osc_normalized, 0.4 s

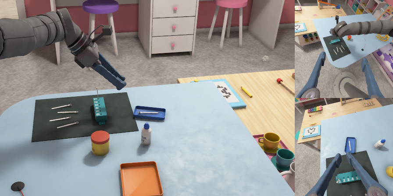R 742 -118 104, 63 -14 -76, -22 -97 0, 17. L 428 47 360, 42 -54 -73, -70 -70 11, 124. Camera 440 -1063 656, 33 79 -52, 93 -37 2

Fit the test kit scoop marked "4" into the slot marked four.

[-0.301, 0.238, -0.088, 0.003, 0.046, 0.060, 0.73, 0.000, 0.000, 0.000, 0.000, 0.000, 0.000, -1.00]
